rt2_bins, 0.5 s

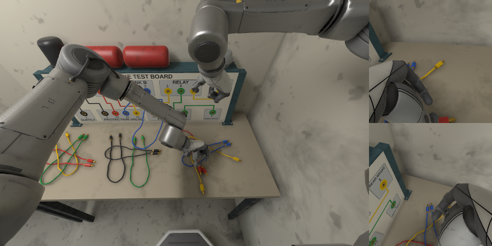R 555 -81 403, 44 36 -83, 0 -92 -39, 36, tips 13 14 126, 16 86 127, 7 47 80, -11 44 71. L 455 -92 79, -34 -22 -91, -62 79 4, 6, tips 17 -35 122, 18 -67 124, 7 -47 80, -11 -43 72. Base. Head -1 47. Camera 137 -1 702, 68 -1 -74, -1 -100 0

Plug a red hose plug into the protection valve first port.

0 128 127 128 128 128 128 166 128 128 128 128 128 128 128 128 128 128 128 128 123 119 102 122 124 91 240 128 128 128 128 128 128 128 128 128 128 128 128 128 128 128 128 128
